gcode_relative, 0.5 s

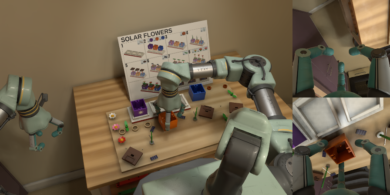R 470 -72 54, 0 0 -100, -82 -58 1, 79, tips 0 -47 147, 42 24 147, -41 24 147. L 449 386 147, 0 0 -100, 13 -99 0, 42, tips 0 29 132, 25 -14 132, -25 -14 132. Base. Camera -115 177 847, 66 -18 -73, -29 -96 -3

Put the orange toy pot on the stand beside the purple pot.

T1 G91 G1 X0.0 Y0.0 Z0.0 A0.0 B0.0 C0.0 S62.6
T1 M100 (thumb) 0.0 9.1 -7.6
T1 M100 (index) -8.3 -4.4 -6.9
T1 M100 (middle) 7.4 -4.6 -7.6
T2 G91 G1 X0.0 Y0.0 Z0.0 A0.0 B0.0 C0.0 S42.4
